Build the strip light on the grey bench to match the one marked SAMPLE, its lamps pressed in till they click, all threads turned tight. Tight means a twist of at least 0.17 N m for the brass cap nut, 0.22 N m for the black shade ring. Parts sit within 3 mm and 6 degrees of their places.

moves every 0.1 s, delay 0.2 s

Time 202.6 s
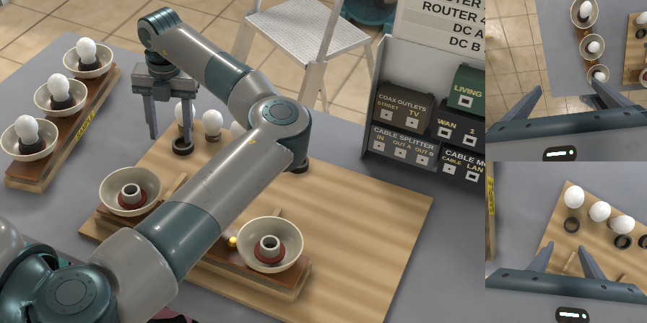C544 R458742520500600499599500485063e511681452 L349680548500600500591500458128e289617487

R508512515
R504507507
hold
R501500500501499500500
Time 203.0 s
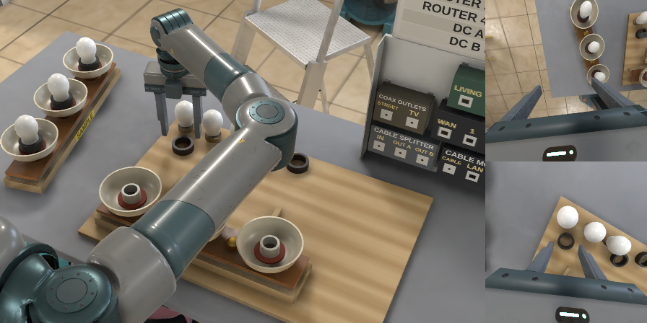C544 R462748529500600499599500487063e506684456 L349680548500600500591500458128e289617487

hold
hold
hold
R499507499
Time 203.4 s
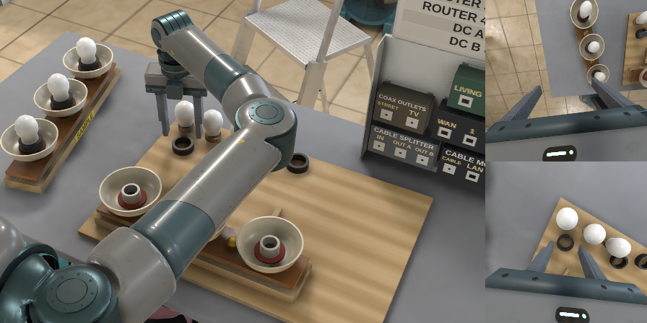C544 R462749530500600500599500488063e506685456 L349680547500600500591500458128e289617487

R498515499
R498524498
R500526498
R501521498
R501513499
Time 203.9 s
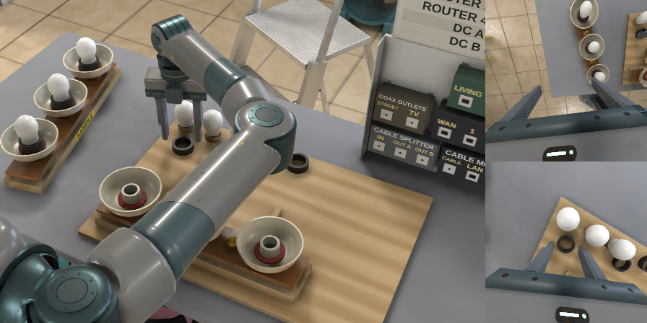C544 R462752530500600500599500488063e505687456 L349680547500600500591500458128e289617487

hold
R500502499500500500472
hold
hold
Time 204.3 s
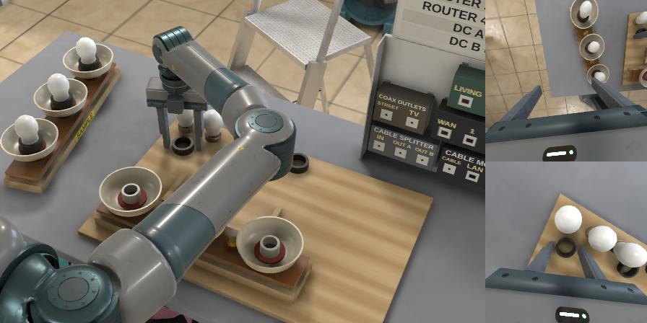C544 R462759530500600500599500488063e505690456 L350680547500600500591500458128e289617487

hold
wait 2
R500491498500496500500
R500481497500491500500
R498463492500486500500
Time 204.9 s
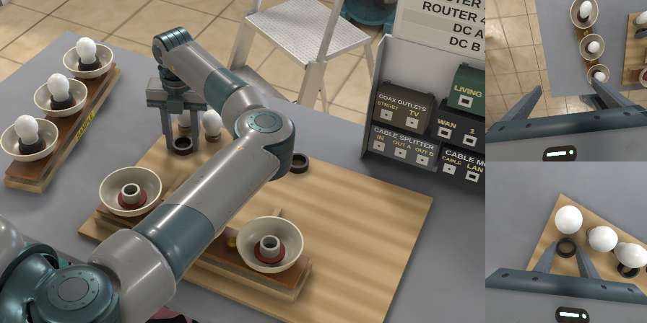C544 R462759530500600500599500488048e505690456 L349680547500600500591500458128e289617487

R495449485500482500500
R490440473500479500500
R485441459500478500500
R480449444500478500500
